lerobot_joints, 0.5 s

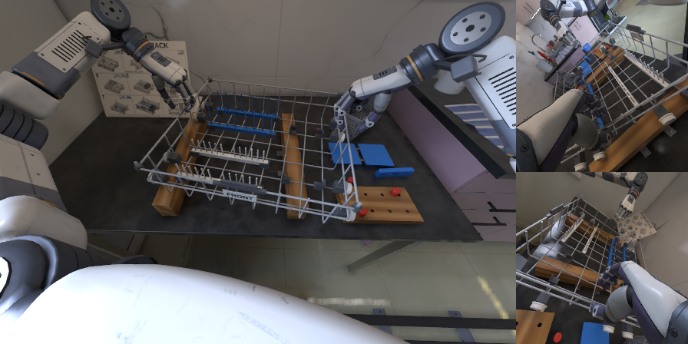R joints 81 34 -56 83 106 -89 -35, 555 -105 223, -7 4 -100, 5 100 3, 36, tips 15 21 124, 24 72 125, 6 72 125, -10 40 66, -21 39 59. L joints 90 65 -73 76 121 -95 -68, 528 388 208, 0 0 -100, -8 100 0, 36, tips 15 -22 125, 24 -72 126, 6 -72 125, -10 -40 66, -21 -39 59. Torso joints 563. Base. Camera 122 21 508, 59 17 -79, 28 -96 0
{"right_j1.pos": 81.1, "right_j2.pos": 34.1, "right_j3.pos": -56.2, "right_j4.pos": 83.2, "right_j5.pos": 106.1, "right_j6.pos": -89.2, "right_j7.pos": -34.9, "right_grip.pos": 37, "right_thumb_x.pos": 14.8, "right_thumb_y.pos": 21.3, "right_thumb_z.pos": 124.1, "right_index_x.pos": 23.8, "right_index_y.pos": 72.4, "right_index_z.pos": 125.2, "right_middle_x.pos": 6.0, "right_middle_y.pos": 72.0, "right_middle_z.pos": 125.2, "right_ring_x.pos": -9.8, "right_ring_y.pos": 40.1, "right_ring_z.pos": 66.4, "right_little_x.pos": -20.7, "right_little_y.pos": 39.0, "right_little_z.pos": 59.5, "left_j1.pos": 90.5, "left_j2.pos": 65.5, "left_j3.pos": -72.9, "left_j4.pos": 76.2, "left_j5.pos": 121.5, "left_j6.pos": -95.0, "left_j7.pos": -68.5, "left_grip.pos": 37, "left_thumb_x.pos": 15.0, "left_thumb_y.pos": -21.8, "left_thumb_z.pos": 124.6, "left_index_x.pos": 23.6, "left_index_y.pos": -72.4, "left_index_z.pos": 125.7, "left_middle_x.pos": 6.2, "left_middle_y.pos": -72.3, "left_middle_z.pos": 125.5, "left_ring_x.pos": -10.0, "left_ring_y.pos": -40.2, "left_ring_z.pos": 66.4, "left_little_x.pos": -21.0, "left_little_y.pos": -39.3, "left_little_z.pos": 59.3, "t1.pos": 563.3, "forward.pos": 0.0, "left.pos": 0.0, "turn_left.pos": 0.0}

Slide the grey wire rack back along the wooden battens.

{"right_j1.pos": 80.1, "right_j2.pos": 33.1, "right_j3.pos": -56.5, "right_j4.pos": 81.3, "right_j5.pos": 104.8, "right_j6.pos": -90.6, "right_j7.pos": -44.9, "right_grip.pos": 37, "right_thumb_x.pos": 15.0, "right_thumb_y.pos": 21.1, "right_thumb_z.pos": 124.1, "right_index_x.pos": 23.7, "right_index_y.pos": 72.8, "right_index_z.pos": 125.3, "right_middle_x.pos": 6.0, "right_middle_y.pos": 71.6, "right_middle_z.pos": 124.7, "right_ring_x.pos": -9.2, "right_ring_y.pos": 40.2, "right_ring_z.pos": 66.0, "right_little_x.pos": -21.0, "right_little_y.pos": 38.9, "right_little_z.pos": 59.7, "left_j1.pos": 90.4, "left_j2.pos": 65.5, "left_j3.pos": -72.9, "left_j4.pos": 76.2, "left_j5.pos": 121.5, "left_j6.pos": -95.0, "left_j7.pos": -68.5, "left_grip.pos": 37, "left_thumb_x.pos": 15.1, "left_thumb_y.pos": -21.5, "left_thumb_z.pos": 124.6, "left_index_x.pos": 23.6, "left_index_y.pos": -72.7, "left_index_z.pos": 125.9, "left_middle_x.pos": 6.2, "left_middle_y.pos": -72.5, "left_middle_z.pos": 125.8, "left_ring_x.pos": -10.1, "left_ring_y.pos": -40.6, "left_ring_z.pos": 66.2, "left_little_x.pos": -21.5, "left_little_y.pos": -39.6, "left_little_z.pos": 59.3, "t1.pos": 563.4, "forward.pos": 0.0, "left.pos": 0.1, "turn_left.pos": 0.0}
